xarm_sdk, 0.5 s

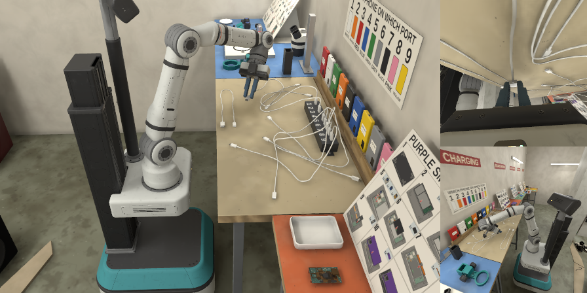R 411 146 59, -27 -64 -72, 92 -40 1, 15. Base. Camera 280 -1175 772, 1 81 -59, 100 -2 -1
arm.set_servo_cartesian([410.9, 146.2, 58.8, 179.0, 43.9, 65.6])
arm.set_gripper_position(114)
base.move(0.0, 0.0, 0.0)

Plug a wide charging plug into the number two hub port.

arm.set_servo_cartesian([475.2, 124.8, 124.7, 166.9, 18.3, 43.6])
arm.set_gripper_position(0)
